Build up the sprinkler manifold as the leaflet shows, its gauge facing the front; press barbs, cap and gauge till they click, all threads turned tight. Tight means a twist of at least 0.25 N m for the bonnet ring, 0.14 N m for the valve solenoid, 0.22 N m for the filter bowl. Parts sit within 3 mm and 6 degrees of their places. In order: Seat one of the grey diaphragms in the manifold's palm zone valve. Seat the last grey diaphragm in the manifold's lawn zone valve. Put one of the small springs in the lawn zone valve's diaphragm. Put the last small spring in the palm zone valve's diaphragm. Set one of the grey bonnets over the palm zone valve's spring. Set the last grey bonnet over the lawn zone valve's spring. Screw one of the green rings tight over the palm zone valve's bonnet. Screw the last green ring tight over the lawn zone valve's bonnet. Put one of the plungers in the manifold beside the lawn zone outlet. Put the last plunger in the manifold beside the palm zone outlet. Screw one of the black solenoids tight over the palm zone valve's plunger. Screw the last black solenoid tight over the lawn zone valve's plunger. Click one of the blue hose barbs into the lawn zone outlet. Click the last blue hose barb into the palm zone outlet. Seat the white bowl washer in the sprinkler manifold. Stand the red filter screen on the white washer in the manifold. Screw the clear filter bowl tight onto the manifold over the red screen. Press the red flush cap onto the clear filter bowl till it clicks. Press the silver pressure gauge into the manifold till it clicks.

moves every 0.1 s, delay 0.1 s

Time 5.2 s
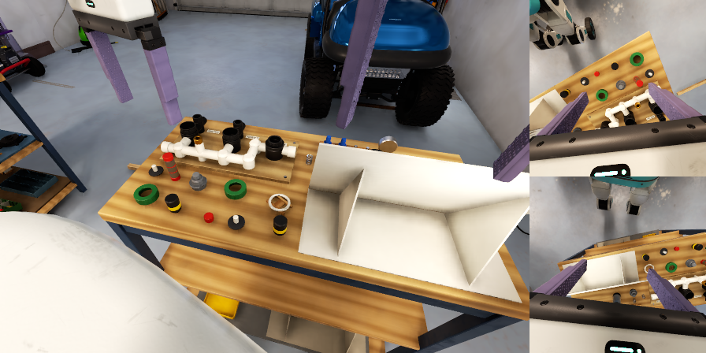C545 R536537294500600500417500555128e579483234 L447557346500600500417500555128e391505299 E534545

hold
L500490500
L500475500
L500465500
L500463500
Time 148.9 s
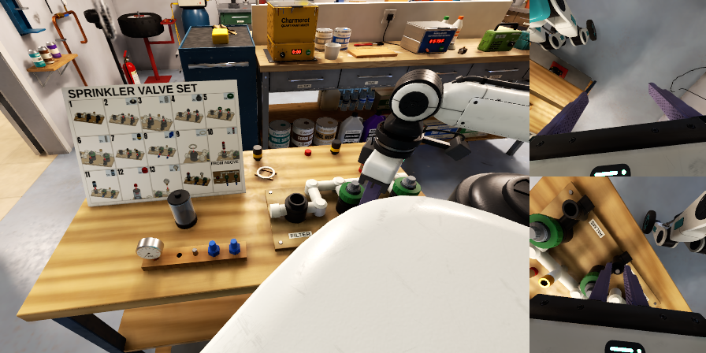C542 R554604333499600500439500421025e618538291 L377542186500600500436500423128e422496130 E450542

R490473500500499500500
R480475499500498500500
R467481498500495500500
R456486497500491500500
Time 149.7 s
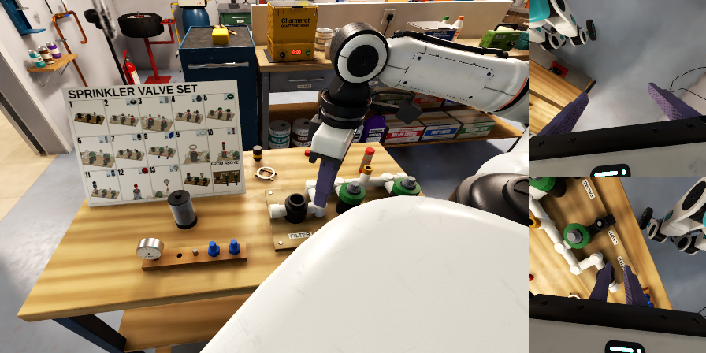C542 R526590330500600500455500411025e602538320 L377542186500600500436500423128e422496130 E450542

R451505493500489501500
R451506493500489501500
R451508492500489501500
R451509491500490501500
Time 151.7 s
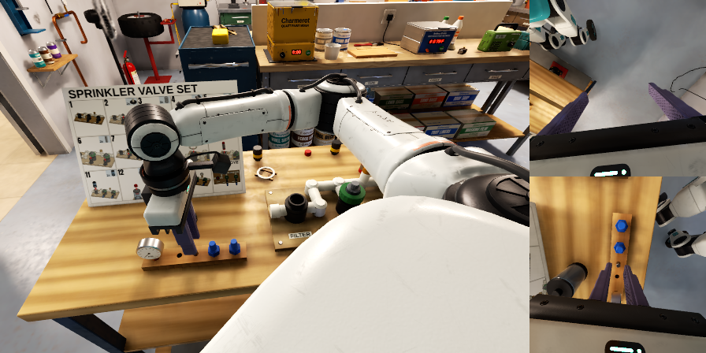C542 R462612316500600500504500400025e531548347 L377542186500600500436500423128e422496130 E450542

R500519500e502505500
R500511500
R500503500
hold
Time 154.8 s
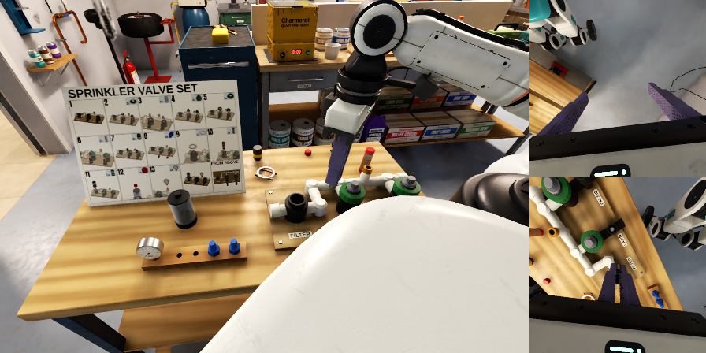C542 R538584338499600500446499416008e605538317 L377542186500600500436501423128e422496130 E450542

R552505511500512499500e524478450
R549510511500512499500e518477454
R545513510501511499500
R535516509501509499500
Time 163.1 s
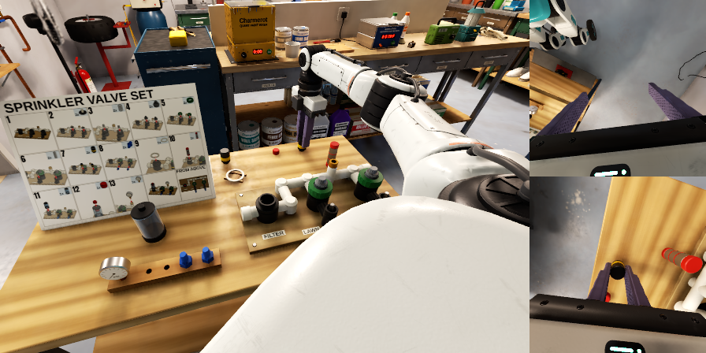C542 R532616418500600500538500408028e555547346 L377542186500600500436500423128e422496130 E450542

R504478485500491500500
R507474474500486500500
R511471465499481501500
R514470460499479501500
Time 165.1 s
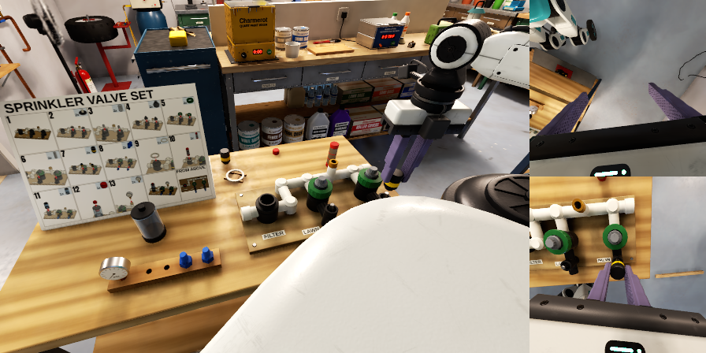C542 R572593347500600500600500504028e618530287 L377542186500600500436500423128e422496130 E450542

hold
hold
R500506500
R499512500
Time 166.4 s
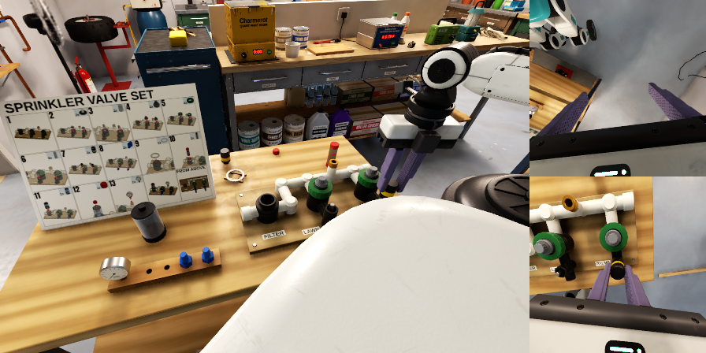C542 R572599346500600500599500490028e618530287 L377542186500600500436500423128e422496130 E450542

R500501500500554500500e500497499
R500501500500554500500
R500501500500554500500
R500501500500554500500
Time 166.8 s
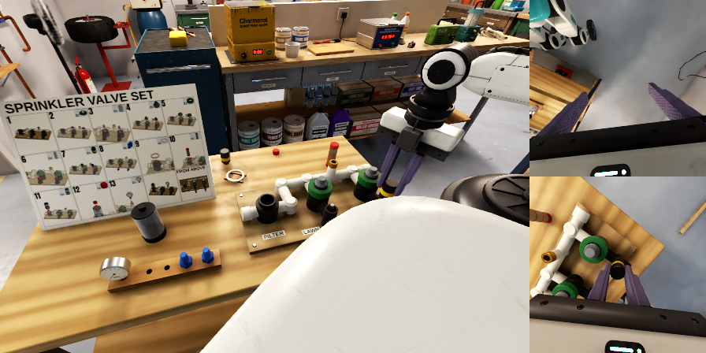C542 R572599346500600500552500414028e618528287 L377542186500600500436500423128e422496130 E450542

R500501500500554500500e499495500
R500501500500554500500
R500501500500553500500e499496500
R500501500500553500500
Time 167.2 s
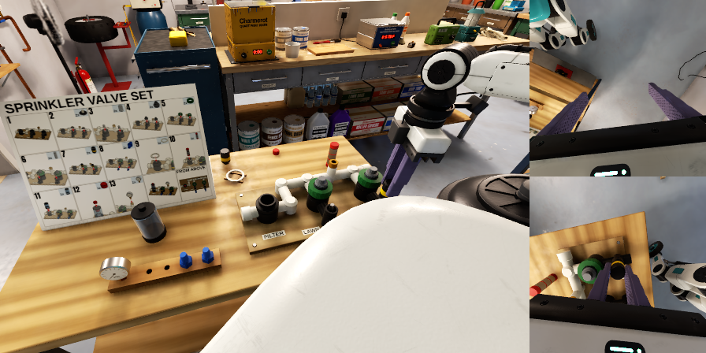C542 R572599346500600500482500402028e617526287 L377542186500600500436500423128e422496130 E450542

R500501501500554500500
R500501501500554500500e499495501
R500501501500554500500
R500501501500554500500
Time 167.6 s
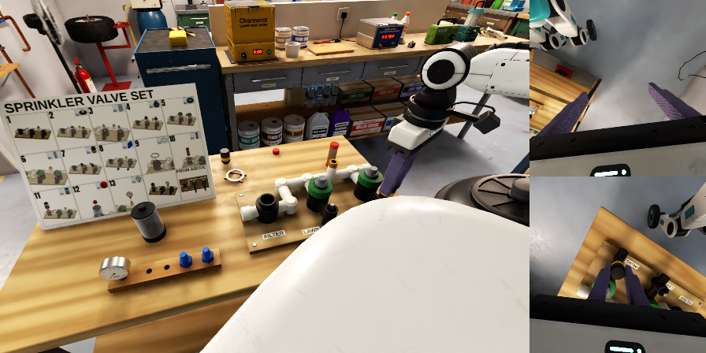C542 R572599346500600500416500446028e617523287 L377542186500600500436500423128e422496130 E450542

R500501501500554500500e499495500
R500501501500554500500
R500501501500554501500
R500501501500553500500e499493499
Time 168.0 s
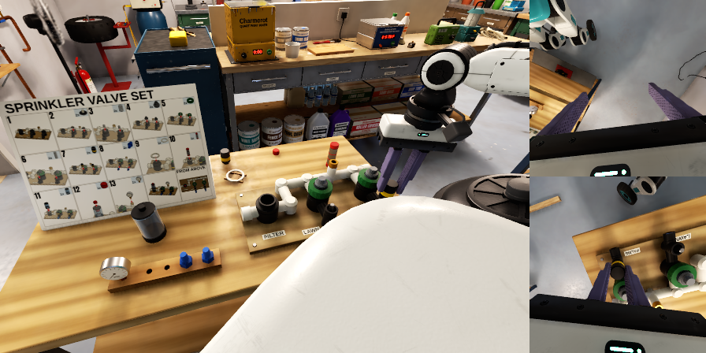C542 R572600346500600500403500526028e616520287 L377542186500600500436500423128e422496130 E450542

R500501501500553500500
R500501501500554501500
R500501501500554500500e498493500
R501501501500554500500
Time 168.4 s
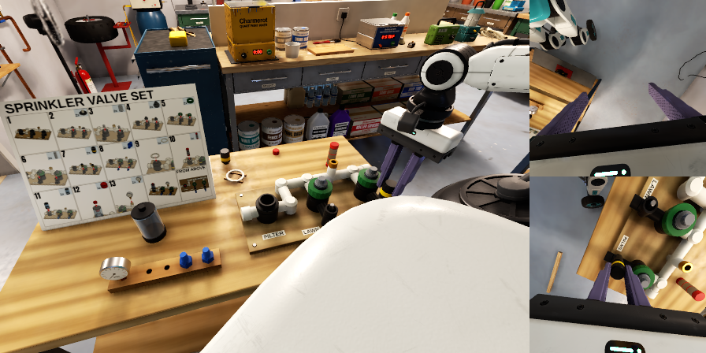C542 R572600346500600500462500593028e615516287 L377542186500600500436500423128e422496130 E450542

R501501501500554500500
R501501501500554500500e497492500
R500501501500550500500
R500501501500531500500
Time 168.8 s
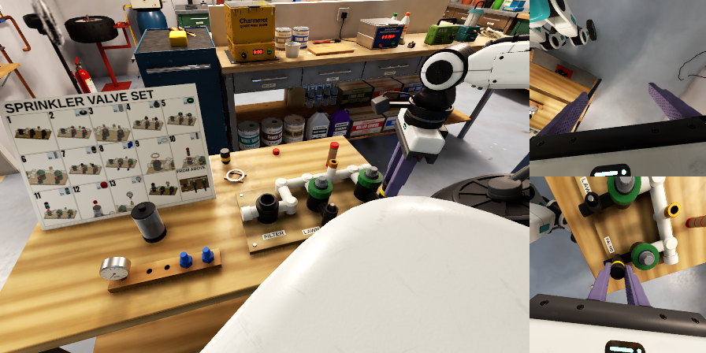C542 R572600346500600500533500594028e614513287 L377542186500600500436500423128e422496130 E450542

hold
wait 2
R501501500500500500511
hold
hold
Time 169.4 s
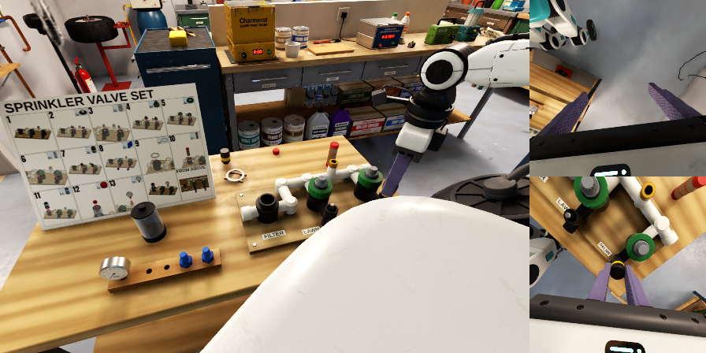C542 R572600346500600500558500582028e613511287 L377542186500600500436500423128e422496130 E450542

hold
hold
hold
R499500500500487500500
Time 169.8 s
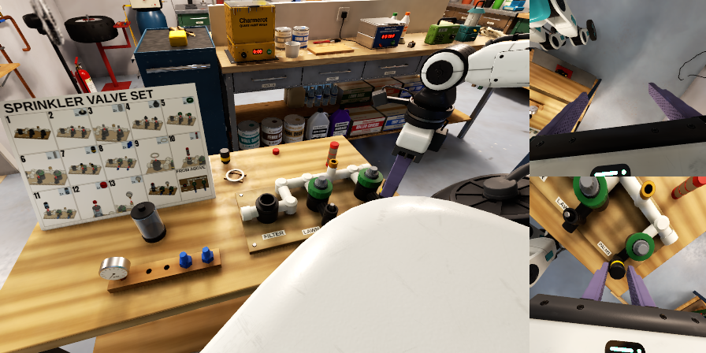C542 R572600346500600500558500582039e613511287 L377542186500600500436500423128e422496130 E450542

R499500500500464500500
R500500500500448500500e505511499
R500500500500444500500
R500500500500443500500
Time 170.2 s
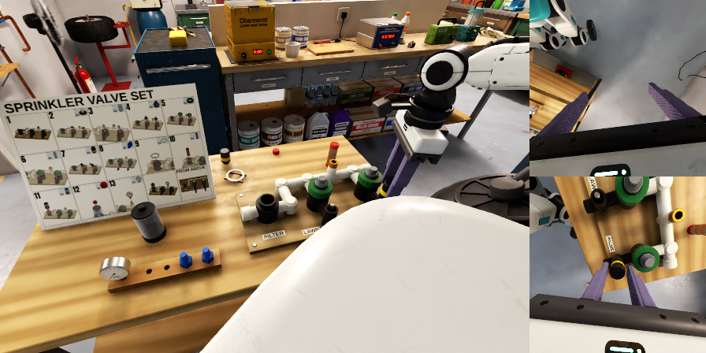C542 R572600346500600500503500600039e614514287 L377542186500600500436500423128e422496130 E450542

R500500500500443500500e503510500
R500500500500443500500
R500500500500443500500
R500500500500444500500e503509499
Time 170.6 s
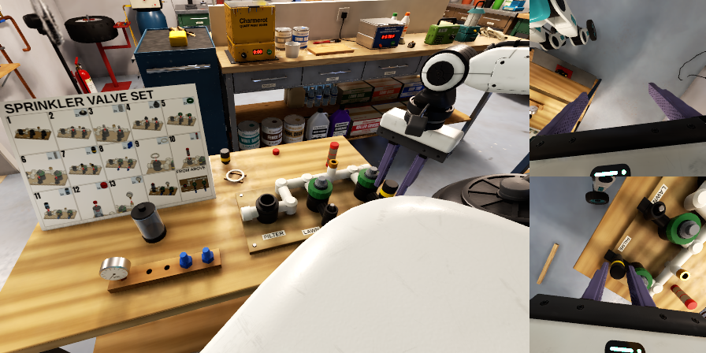C542 R572600346500600500425500567039e616518287 L377542186500600500436500423128e422496130 E450542

R500500500500444500500
R500500500500443500500
R500500500500443499500e502508501
R500500500500443499500
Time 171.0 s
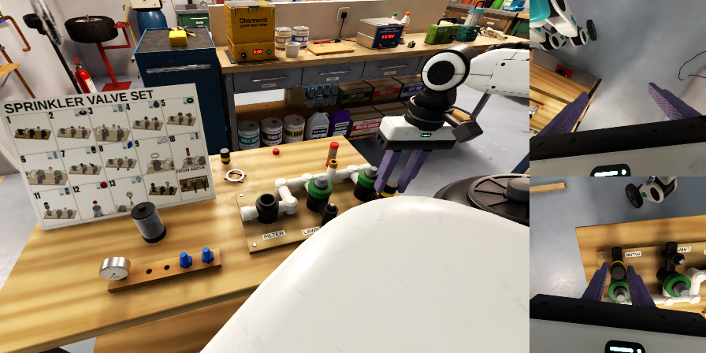C542 R572600347499600500401499486039e616521287 L377542186500600500436500423128e422496130 E450542

R500501500500443500500
R500500500500444500500e502507499
R500500500500444500500
R500500500500443500500
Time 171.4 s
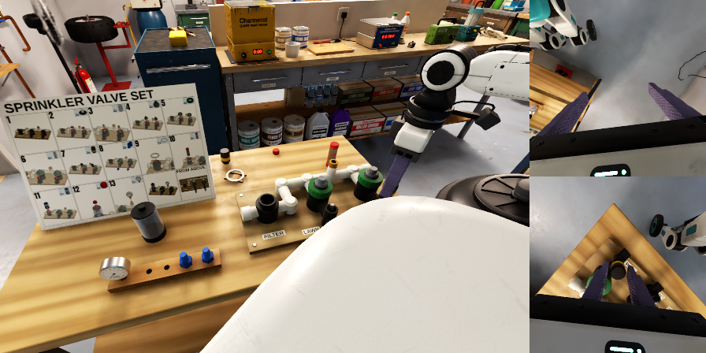C542 R572600347500600500456500410039e617525287 L377542186500600500436500423128e422496130 E450542

R500500500501443500500e502507498
R500500500501443500500
R500500500500443500500
R500500500500443500500e500506502
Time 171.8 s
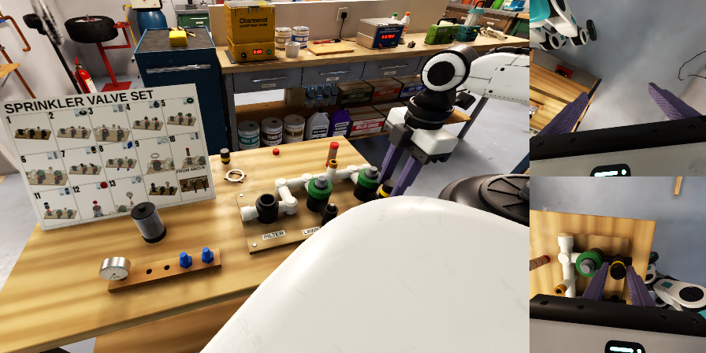C542 R572600346500600500531500405039e618527287 L377542186500600500436500423128e422496130 E450542

R500500500500444500500
R501500500501444500500
R500500500501443500500e501506499
R500500500500456500500
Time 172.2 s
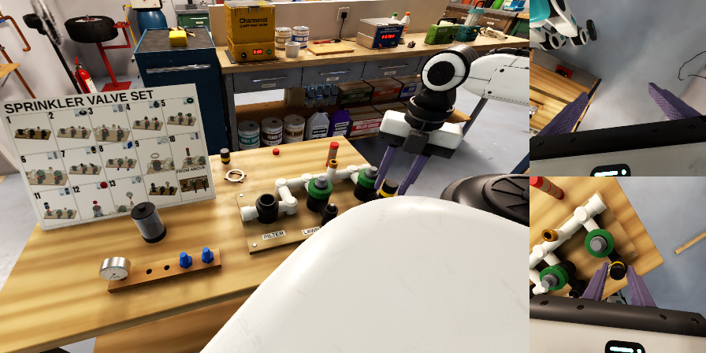C542 R572600346500600500596501472039e618530287 L377542186500600500436500423128e422496130 E450542

R500500500500479500500
hold
hold
hold
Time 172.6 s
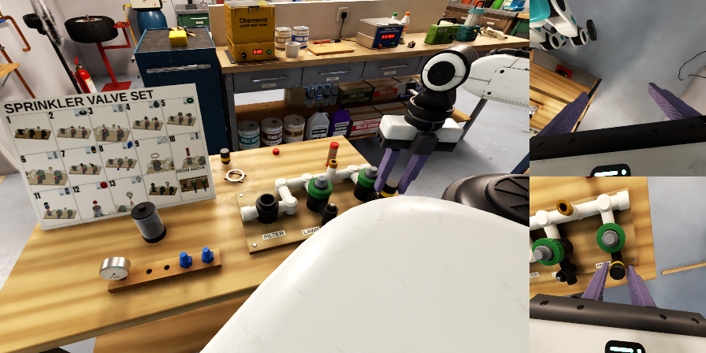C542 R572600346499600500600501491039e618530287 L377542186500600500436500423128e422496130 E450542

R500500500500500500461
hold
hold
hold
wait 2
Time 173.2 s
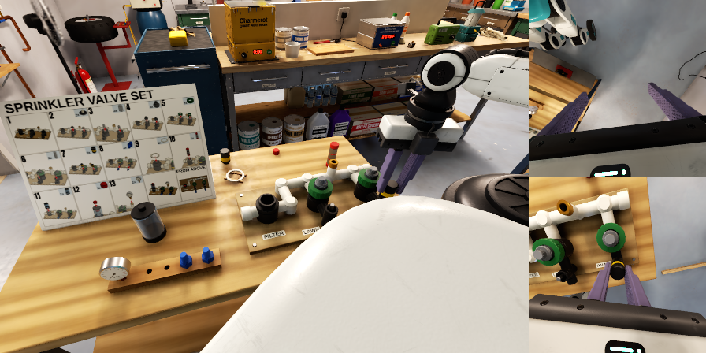C542 R572600346499600500600501491028e618530287 L377542186500600500436500423128e422496130 E450542

R500500500500513500500
R500500500500536500500e499498501
R500500500500551500500
R500500500500556500500e499496501
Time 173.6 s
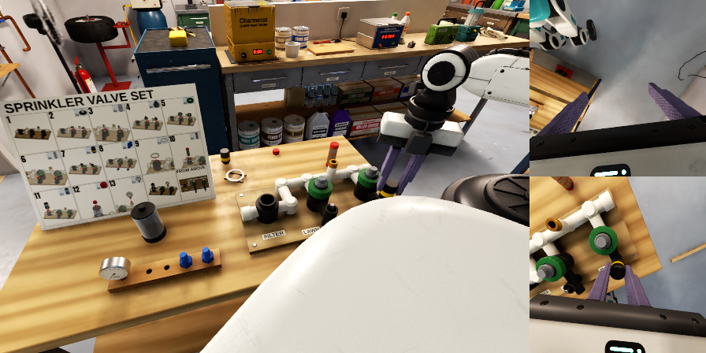C542 R572600346500600500590501456028e618530287 L377542186500600500436500423128e422496130 E450542

R500500500499556500500
R500500500499556500500
R500500500500556500500e499496500
R500500500500556500500
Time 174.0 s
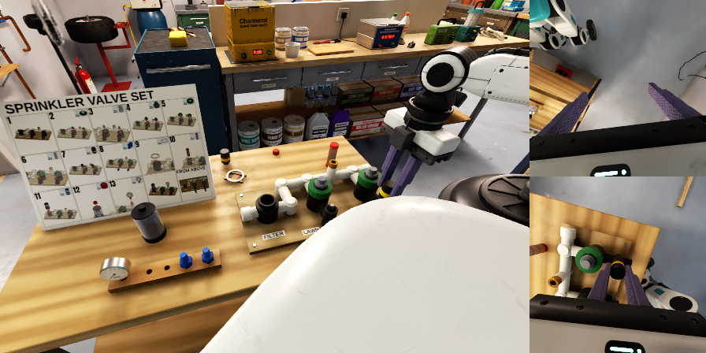C542 R572600346500600501515501401028e618527287 L377542186500600500436500423128e422496130 E450542

R500500500499556501500
R500500500500556501500e499496500
R500500501500556501500
R500500501500556501500
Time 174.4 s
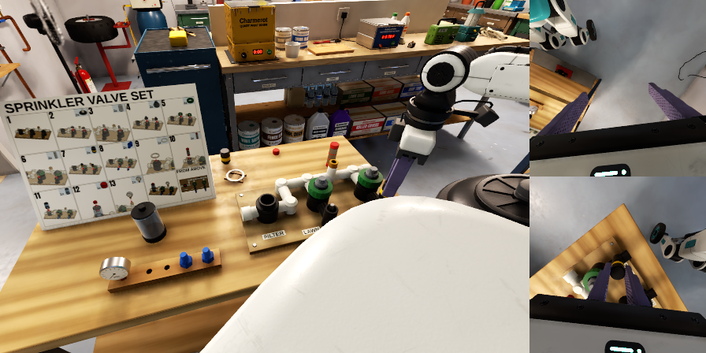C542 R572600346500600500435500424028e617524287 L377542186500600500436500423128e422496130 E450542

R500500501500556501500e499494499
R500500501500556501500
R500500501500556501500e499496500
R500500501500556501500
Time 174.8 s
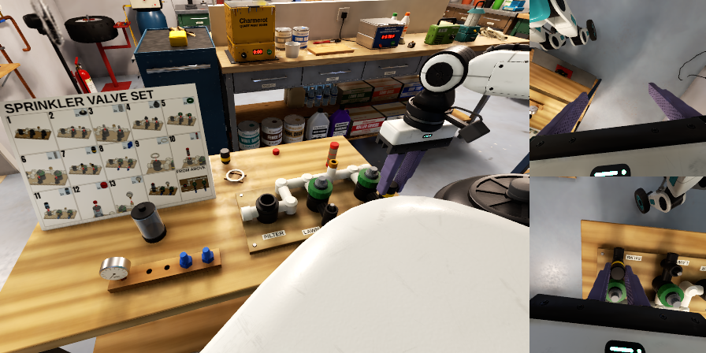C542 R572600346500600500401500489028e617522287 L377542186500600500436500423128e422496130 E450542

R500500501500556501500
R500500501500556501500e499494498
R500500501500557501500
R500500501500557501500
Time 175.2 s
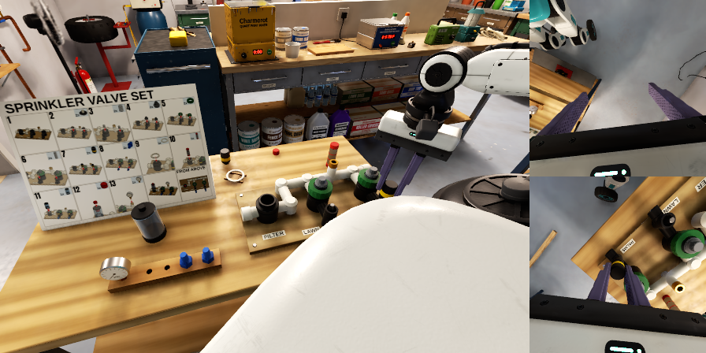C542 R572600346500600500427500568028e616519287 L377542186500600500436500423128e422496130 E450542

R500500501501556500500e499494498
R501500501501556500500
R501500501501543501500
R501500501501520500500
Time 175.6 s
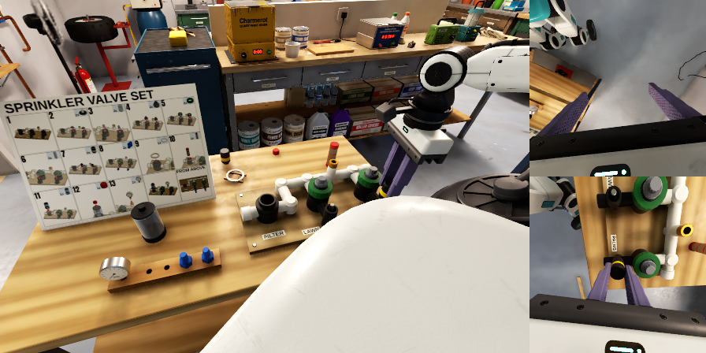C542 R572600346500600500501500600028e615516287 L377542186500600500436500423128e422496130 E450542

hold
hold
R501500501501500500510
hold
hold
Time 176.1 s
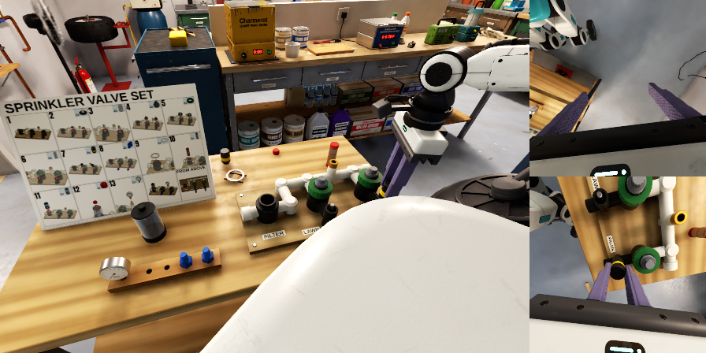C542 R572600347500600500512500599037e614514287 L377542186500600500436500423128e422496130 E450542

R500500500
R499500499500496500500
R499500500500476500500
R500500500500454500500e503509500
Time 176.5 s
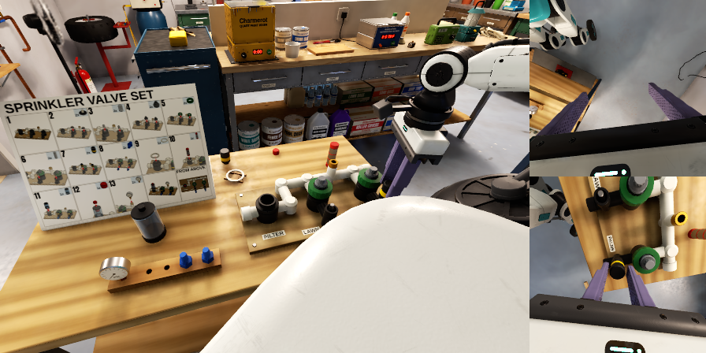C542 R572600346500600500504500600038e614515287 L377542186500600500436500423128e422496130 E450542

R501500500500445500500
R500501500500444500500
R500501499500444500500e502509500
R500500500500444500500
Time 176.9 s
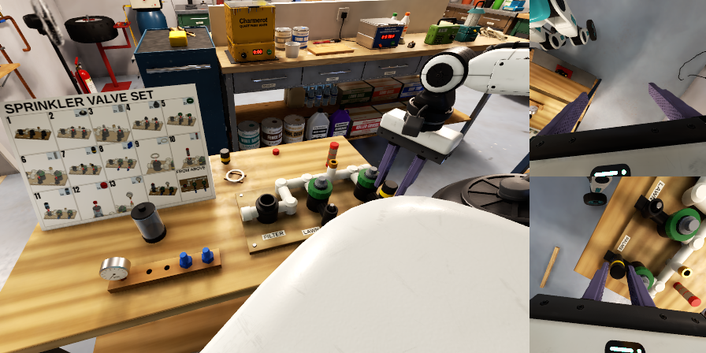C542 R572601346500600500429500571038e616518287 L377542186500600500436500423128e422496130 E450542

R500500500500444500500
R500500500500444499500e502508501
R500500500500444499500
R500500500500444500500
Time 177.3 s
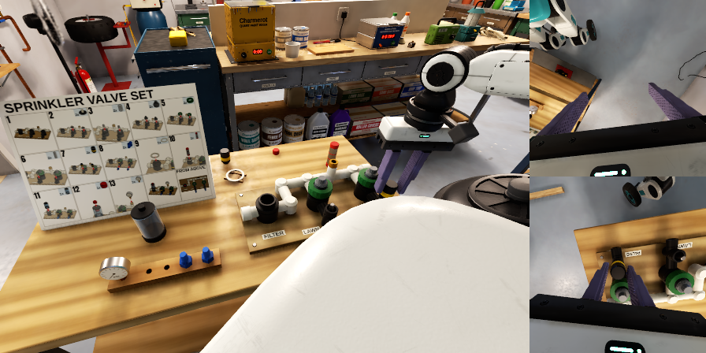C542 R572600346500600500402500482038e617522287 L377542186500600500436500423128e422496130 E450542

R500500500500444500500e502507500
R500500500500444500500
R500500500500444500500
R500500500501444500500e501507499
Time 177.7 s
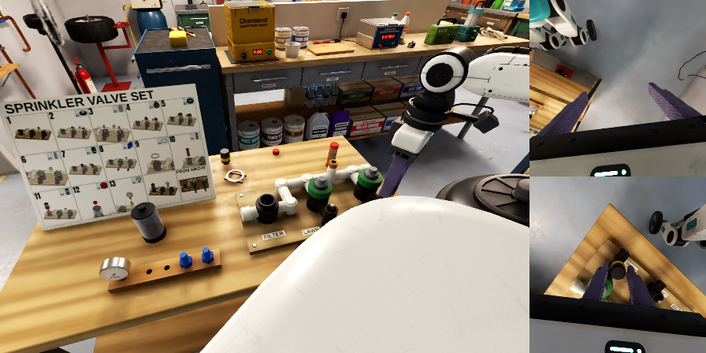C542 R572601346500600500450500414038e617525287 L377542186500600500436500423128e422496130 E450542

R500500500501444500500
R500500500500444500500
R500500500500444499500e501506501
R500500500500444500500
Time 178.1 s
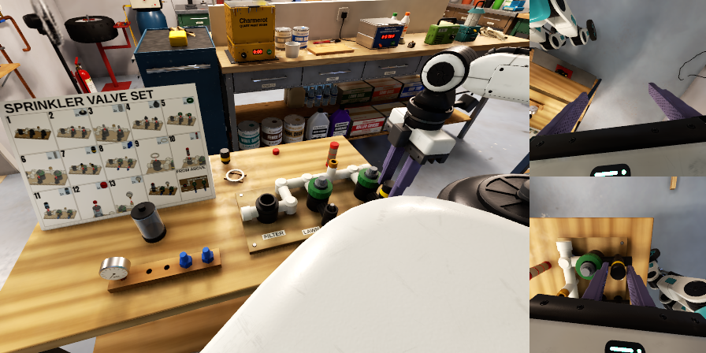C542 R572600346500600500533500406038e618527287 L377542186500600500436500423128e422496130 E450542

R500500500500444500500
R500500500501444500500e501505499
R500500500501444500500
R500500500500448500500e501506500
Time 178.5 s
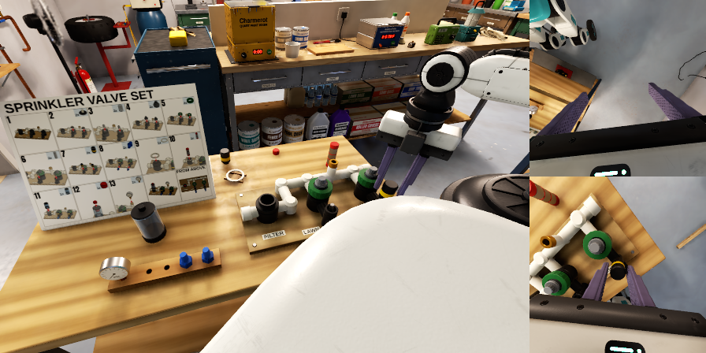C542 R572601347500600500589501454038e618529287 L377542186500600500436500423128e422496130 E450542

R500500500500468500500
R500500500500489500500
hold
hold
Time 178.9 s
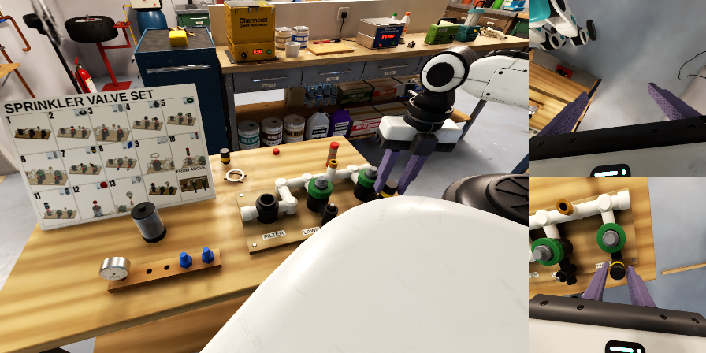C542 R572600346500600500600500492038e618531287 L377542186500600500436500423128e422496130 E450542

R500500500500500500461
hold
hold
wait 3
R500500500500504500500
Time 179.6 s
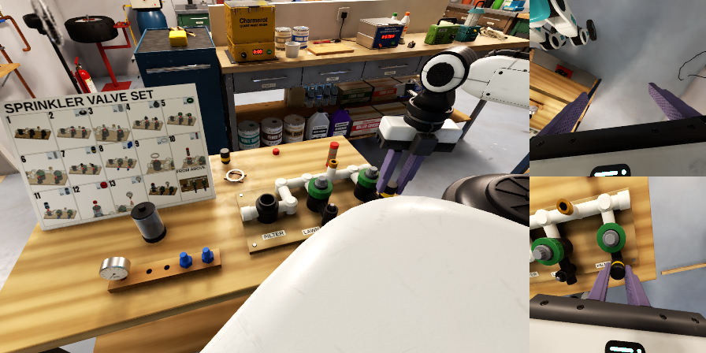C542 R572600346500600500600500492028e618530287 L377542186500600500436500423128e422496130 E450542

R500500500500524500500
R500500500500545500500
R500500500500554500500e500496499
R500500500500556500500
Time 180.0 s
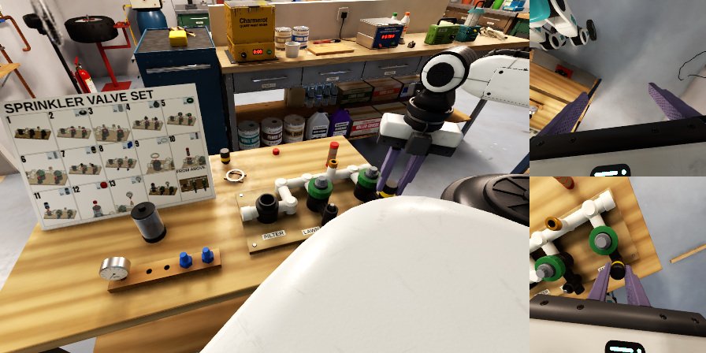C542 R572601346500600500585500448028e618529287 L377542186500600500436500423128e422496130 E450542

R500500500500556500500e499497501
R500500500500556500500
R500500500500556500500
R500500500500556500500e499496501
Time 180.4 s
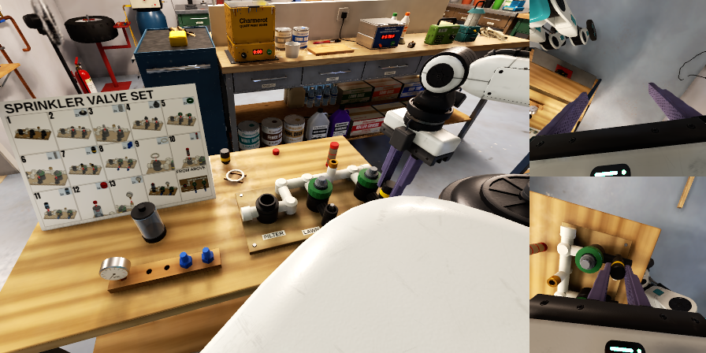C542 R572601346500600500516500401028e618526287 L377542186500600500436500423128e422496130 E450542

R500500500500556501500
R500500501500556501500
R500500501500556500500e499496501
R500500501500556501500
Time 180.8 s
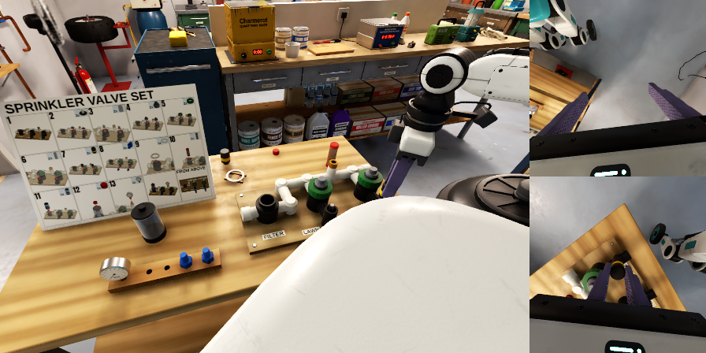C542 R572601346500600500436500423028e617525287 L377542186500600500436500423128e422496130 E450542

R500500501500556501500
R500500501500556501500
R500500501500556501500e499495499
R500500501500556501500
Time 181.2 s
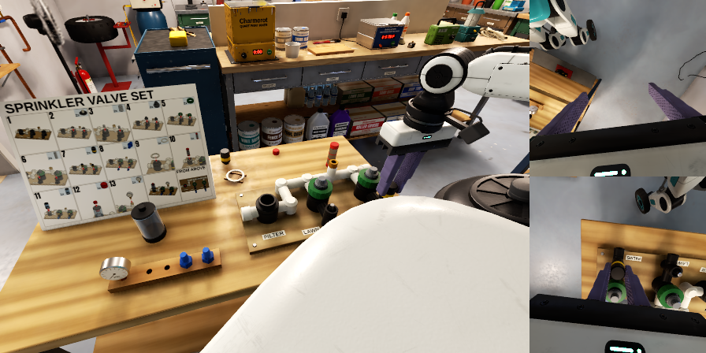C542 R572601346500600500401500487028e617522287 L377542186500600500436500423128e422496130 E450542

R500500501500556501500e499495499
R500500501500557501500
R500500501500557501500
R500500501500556501500e498494500
